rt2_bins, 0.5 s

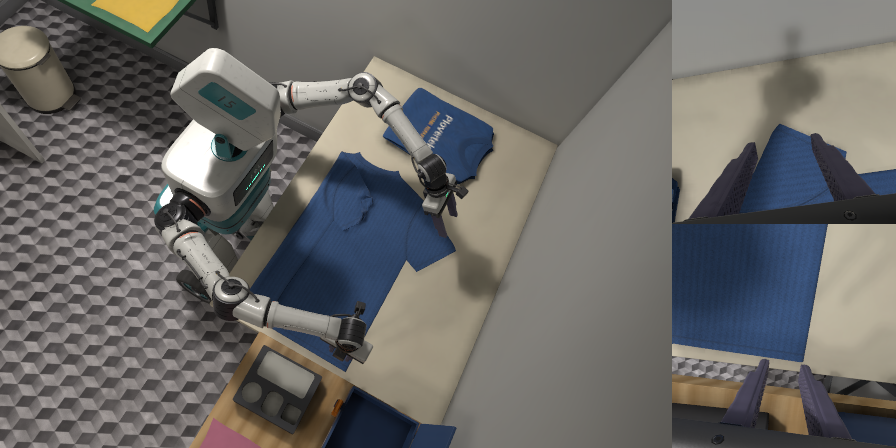R 609 -289 904, 0 0 -100, 100 0 0, 39. L 704 211 947, 47 0 -88, 0 -100 0, 70. Base. Camera 608 -597 2405, -12 39 -91, 87 49 9

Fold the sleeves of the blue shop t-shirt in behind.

0 129 128 117 128 128 128 177 134 128 113 128 128 128 122 128 128 128
